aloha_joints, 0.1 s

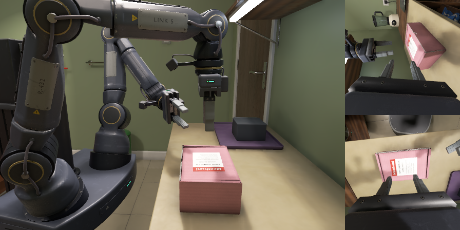R joints -33 29 -3 74 -16 86 21, 467 -47 187, 3 1 -100, -20 98 0, 59. L joints 15 -7 12 146 106 42 -69, 375 82 160, 66 -72 -21, -3 26 -96, 45. Torso joints 326. Base. Camera 532 -602 341, -27 93 -24, 96 27 -1
[0.254, -0.116, 0.203, 2.540, 1.857, 0.739, -1.199, 0.41, -0.578, 0.508, -0.045, 1.295, -0.287, 1.497, 0.374, 0.54, 0.326, 0.000, 0.000, 0.000]

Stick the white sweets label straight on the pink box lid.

done
